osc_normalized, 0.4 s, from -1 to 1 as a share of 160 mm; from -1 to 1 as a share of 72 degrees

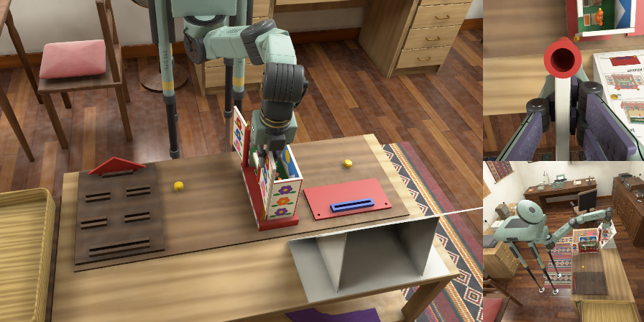R 820 85 1091, -14 0 -99, 2 100 0, 7. Base. Camera 1439 -100 1782, -66 14 -74, 15 99 5

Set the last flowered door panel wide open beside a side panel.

[-0.001, 0.015, -0.004, -0.003, -0.005, -0.025, 1.00, 0.000, 0.000, 0.000]
